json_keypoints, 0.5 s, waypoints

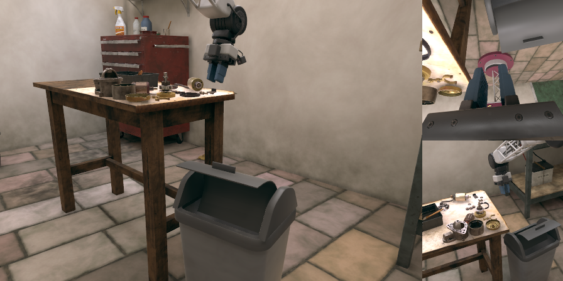R 1070 27 775, -36 -4 -93, 10 -99 0, 20. Camera 305 -675 862, 70 66 -28, 69 -73 1
{"arm": {"points": [1112.6, 32.0, 886.9, 1067.7, 47.1, 774.8, 1071.9, 7.1, 774.9]}}

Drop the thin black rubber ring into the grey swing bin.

{"arm": {"points": [1124.4, 130.6, 900.7, 1081.6, 146.7, 788.0, 1085.1, 106.7, 788.1]}}
